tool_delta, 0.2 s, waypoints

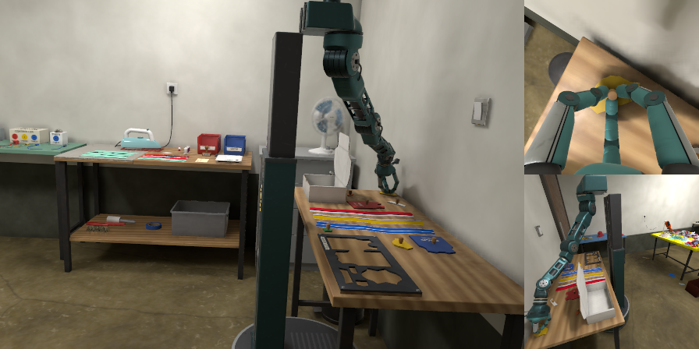R 645 453 1958, 30 94 16, 6 15 -99, 10, tips 0 -13 153, 14 8 153, -9 5 152. Base. Camera 475, 1 20 98, 100 -5 0

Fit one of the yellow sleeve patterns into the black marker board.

R499500496500500500506t500525486i471483479m523486481
